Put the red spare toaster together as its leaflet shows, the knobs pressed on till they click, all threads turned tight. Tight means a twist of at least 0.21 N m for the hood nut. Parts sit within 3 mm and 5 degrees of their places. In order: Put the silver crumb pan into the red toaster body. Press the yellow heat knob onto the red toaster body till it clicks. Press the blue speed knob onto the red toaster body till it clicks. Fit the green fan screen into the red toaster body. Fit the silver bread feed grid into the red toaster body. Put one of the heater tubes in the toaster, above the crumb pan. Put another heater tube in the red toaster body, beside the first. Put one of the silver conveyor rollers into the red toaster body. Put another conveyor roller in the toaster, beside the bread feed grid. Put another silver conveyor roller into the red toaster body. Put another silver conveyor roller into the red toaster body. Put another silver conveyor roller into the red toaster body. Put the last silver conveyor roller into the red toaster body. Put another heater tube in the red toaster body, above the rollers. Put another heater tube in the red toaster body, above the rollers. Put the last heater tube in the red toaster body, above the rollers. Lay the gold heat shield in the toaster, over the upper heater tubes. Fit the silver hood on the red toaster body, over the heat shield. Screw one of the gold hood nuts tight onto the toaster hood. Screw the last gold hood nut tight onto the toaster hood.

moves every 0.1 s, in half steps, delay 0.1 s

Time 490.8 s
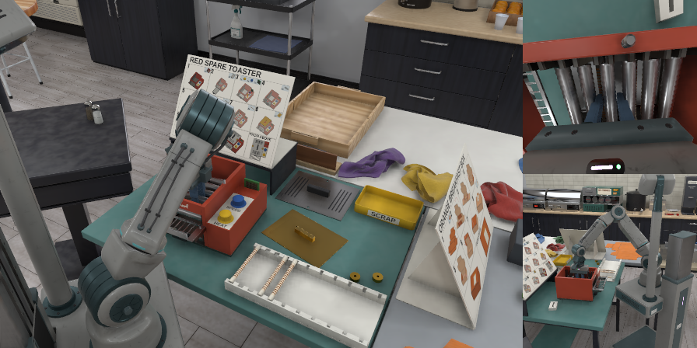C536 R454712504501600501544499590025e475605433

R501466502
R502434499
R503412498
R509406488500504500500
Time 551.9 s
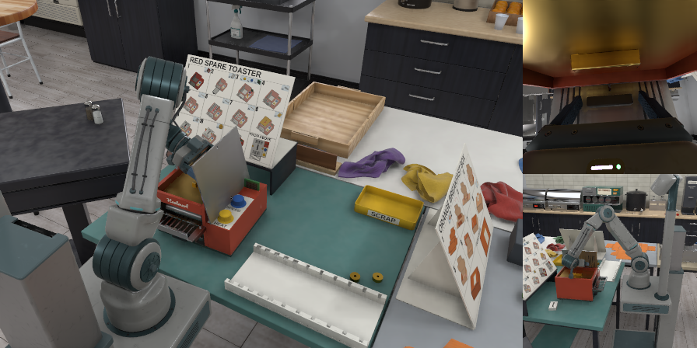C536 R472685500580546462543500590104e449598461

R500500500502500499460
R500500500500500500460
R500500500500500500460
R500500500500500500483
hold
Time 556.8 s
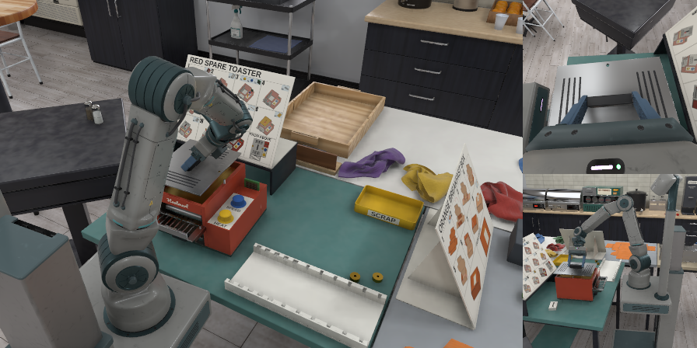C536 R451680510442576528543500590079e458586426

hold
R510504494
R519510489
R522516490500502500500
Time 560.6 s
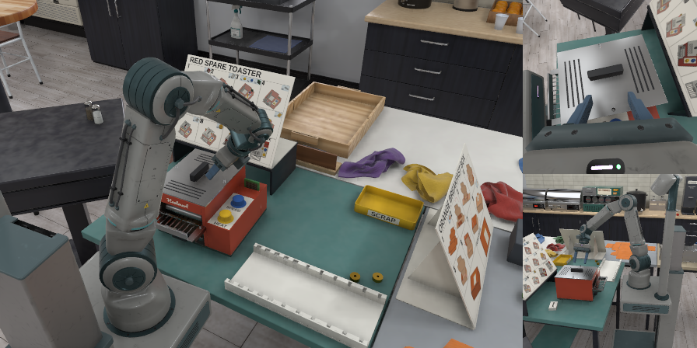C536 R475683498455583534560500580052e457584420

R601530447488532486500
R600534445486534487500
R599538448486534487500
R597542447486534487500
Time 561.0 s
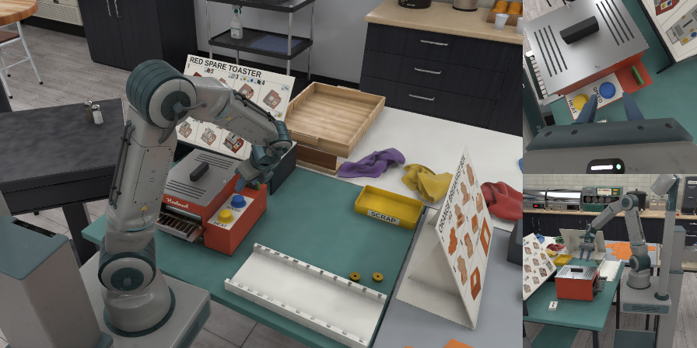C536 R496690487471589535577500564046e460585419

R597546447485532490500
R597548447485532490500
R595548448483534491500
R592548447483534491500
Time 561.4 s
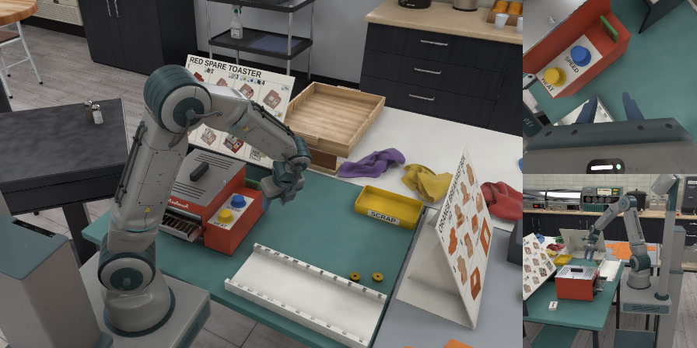C536 R516699476485594531590500544046e469589420

R592548447483532494500
R594548446483532494500
R594548446483534494500
R591548446483534494500
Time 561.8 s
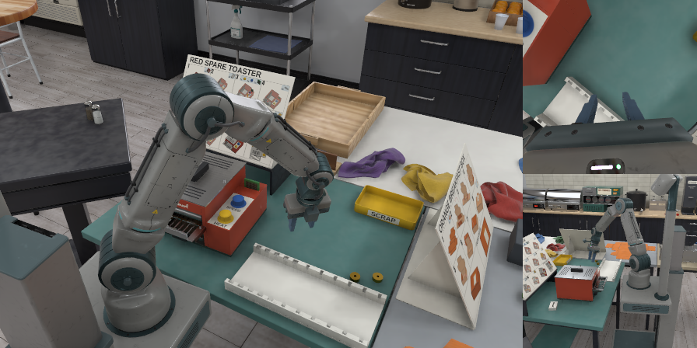C536 R534709465495597522597500523046e479594423

R591548446482534497500
R591548446481532499500
R589546447481532499500
R580542450484530500500
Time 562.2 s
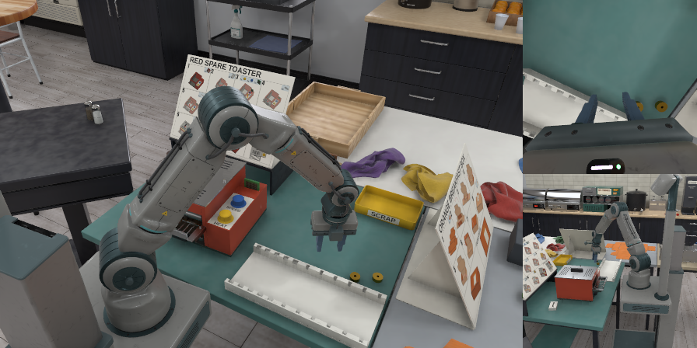C536 R553719454500600510600500499046e491604427

R567536460487526501500
R548524471491518500500
R530514483495510499500
R514506492497504499500
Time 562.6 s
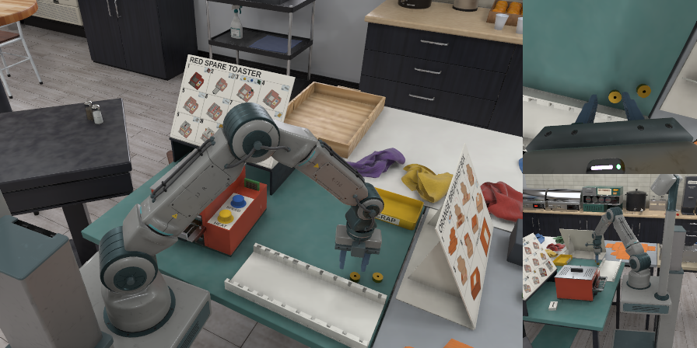C536 R565725446500600501599500483046e498611430

hold
hold
hold
hold
hold
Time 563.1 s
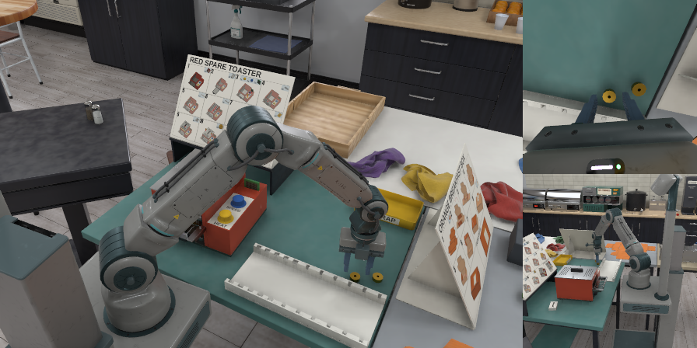C536 R566726446501600501598500482046e498612430

R498506497500514500500
R496512493500526500500
R496520493500522500500
R498522497500512500500
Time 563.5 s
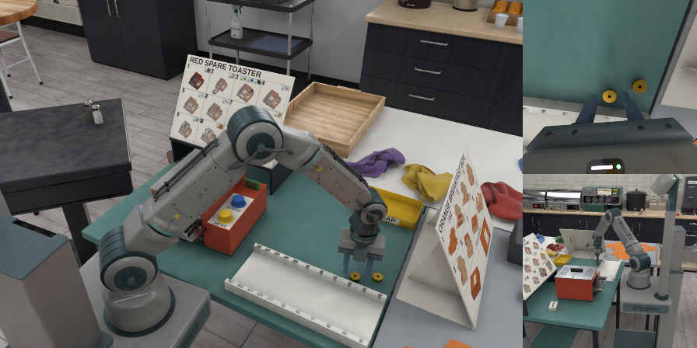C536 R566728445501600501596500471046e499613431

R500524500
R500522500500502500500
R500514500
R500506500
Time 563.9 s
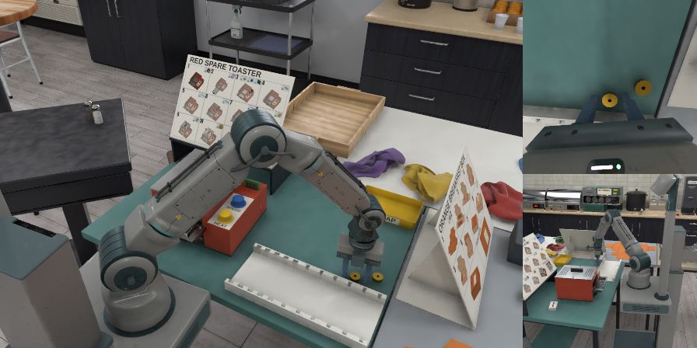C536 R566732445500600500595500468046e500615432

hold
R500500500500500500471
hold
hold
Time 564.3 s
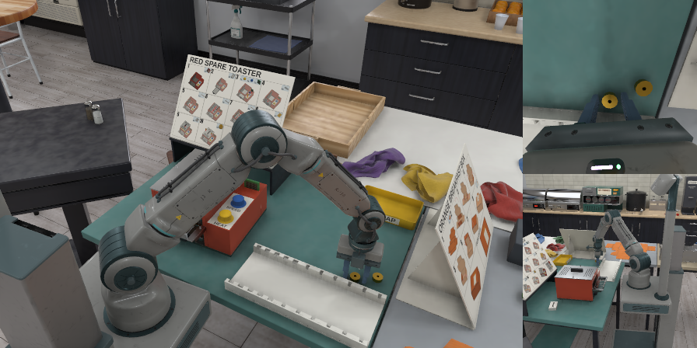C536 R566732445501600501595500468025e501615432

hold
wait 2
R500484500
R495468503500498500500
R479454512500488500500
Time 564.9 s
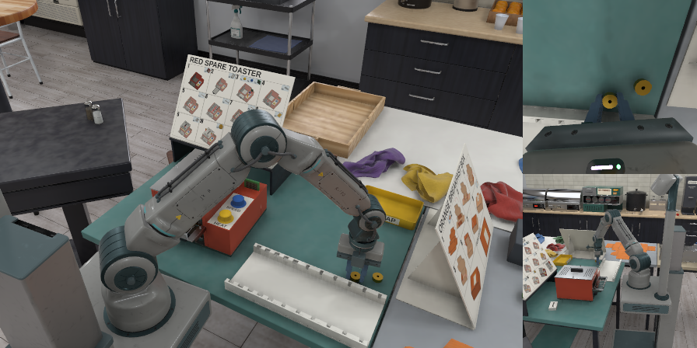C536 R566729445501600501595500469025e499613432

R458454524500478500500
R440454536500468500500
R430458542500462500500
R425460545498460501500
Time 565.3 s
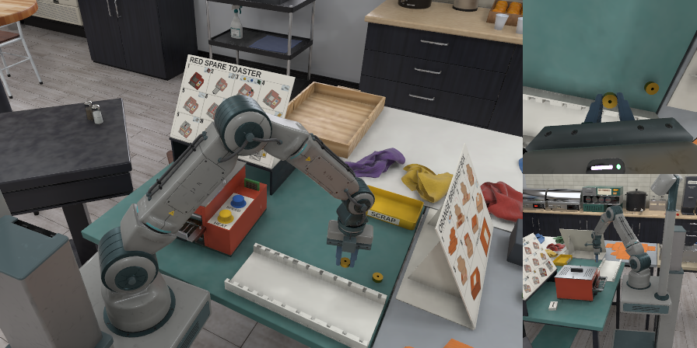C536 R555720451501600501599499489025e490604431

R422460545498460501500
R422460545500460500500
R424460544500460500500
R424460544498460501500
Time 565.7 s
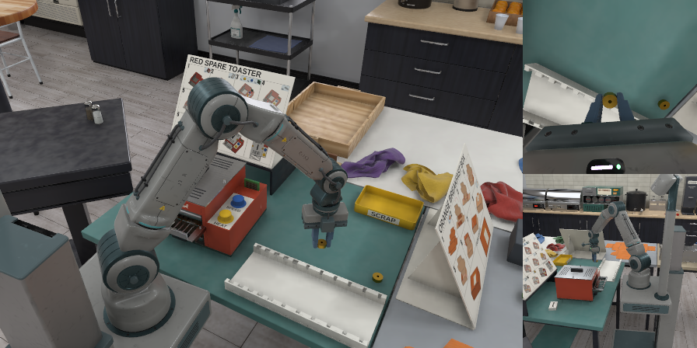C536 R539712460501600501599499517025e478596431

R425460545498460501500
R425460545501460502500
R425460543501460502500
R424460544500458500500
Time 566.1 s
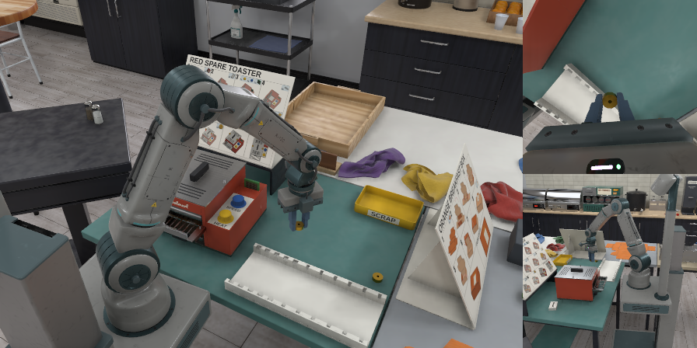C536 R524704470501600500590499544025e467590430

R425462545500458500500
R425462545500460500500
R426460544498460501500
R424460544498460501500
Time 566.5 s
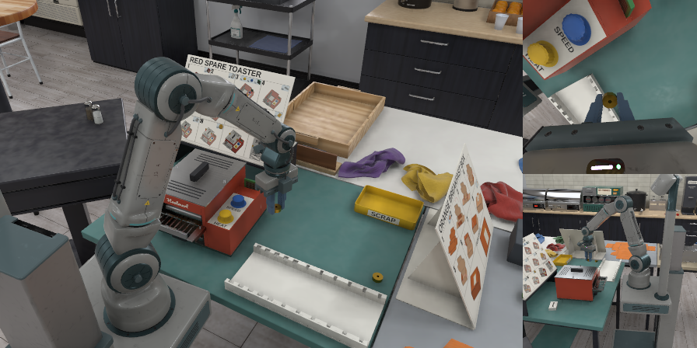C536 R509696479501600500573499568025e457586428

R424460544500460500500
R426462544501460502500
R426460544501460502500
R426460544500460500500
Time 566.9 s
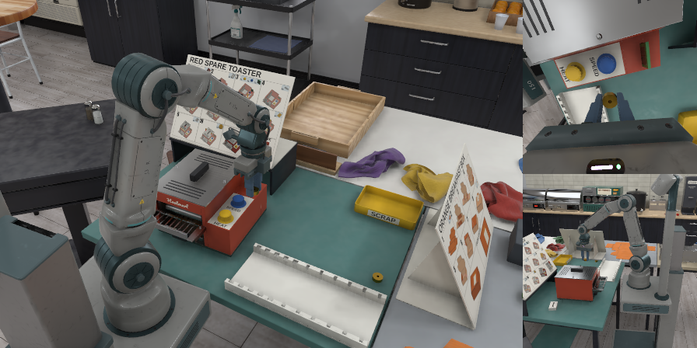C536 R493688488501600500551500586025e449584426

R425460545500460500500
R428464543500462500500
R437468538500466500500
R453474527500474500500
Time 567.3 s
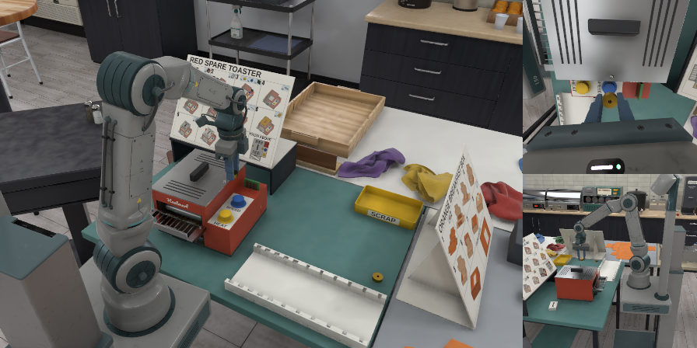C536 R479681497501600500527499596025e444582425

R469482518501482502500
hold
R495498503
R500500500
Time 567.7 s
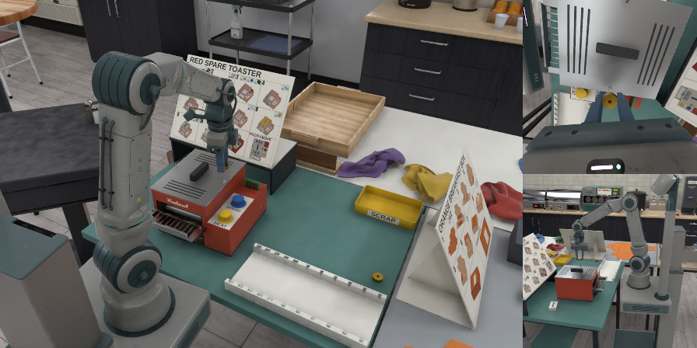C536 R474678499500600501519499598025e443582425

hold
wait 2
R500508500
R500518500
R502530499
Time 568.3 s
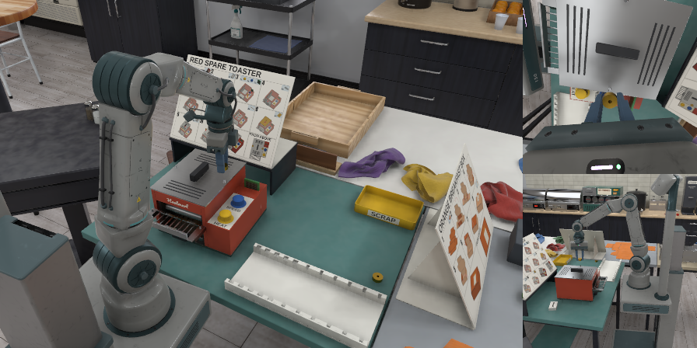C536 R475680499501600501519499598025e443582425

R502534499
R502530499
R500520500499498498500
R499510498
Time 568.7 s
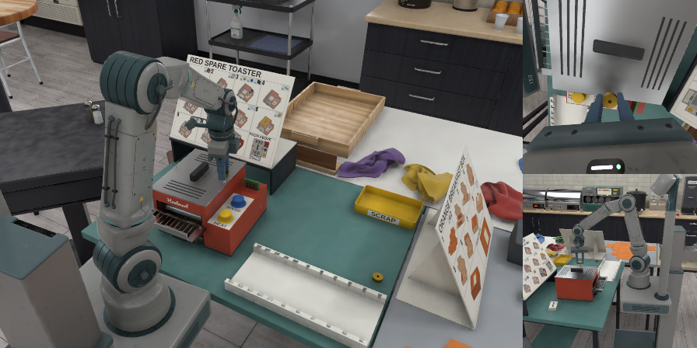C536 R475686499501600501519499598025e445583428

hold
hold
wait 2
R500502500
R500504500
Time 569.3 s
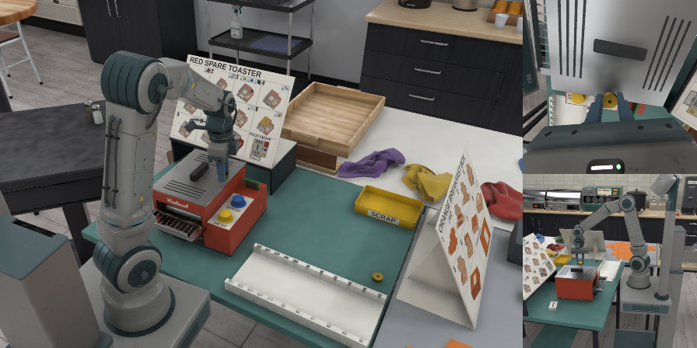C536 R475687499501600500518499598025e445583428

R500506500
R500504500
R500504500
R500504500
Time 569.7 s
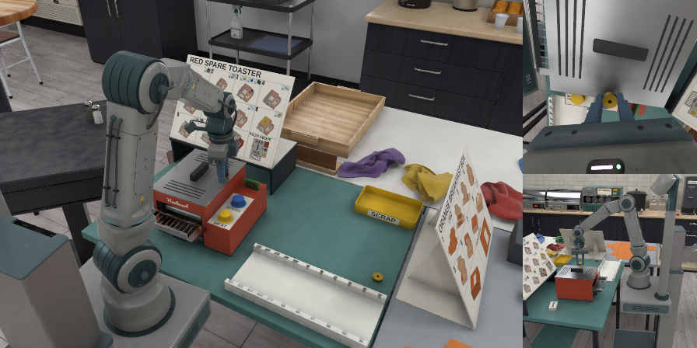C536 R475688499501600500518500598025e446583428

R500506500
R501506502
R500504500
R500502500
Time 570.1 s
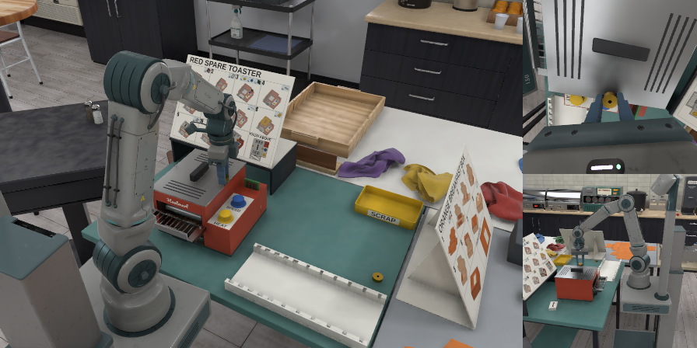C536 R475689499501600500518499598025e446584429

hold
hold
R500502500500522500500
R500502500500560500500
R500502500500590500500
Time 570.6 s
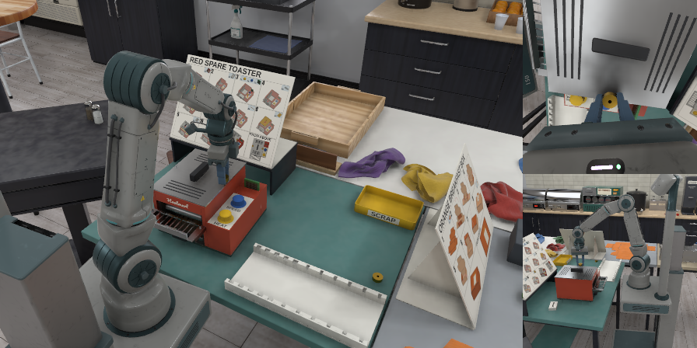C536 R475689499501600500528499596025e446584429

R500502500500602500500
R500502500500604500500
R500502500500604500500
R500502500502604499500
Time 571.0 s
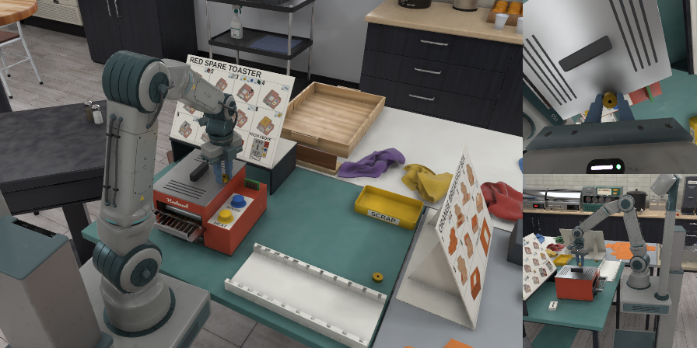C536 R475689499501600500583499556025e445584430

R500502500502604499500
R499502498502602499500
R499502498500602500500
R497502499500604500500
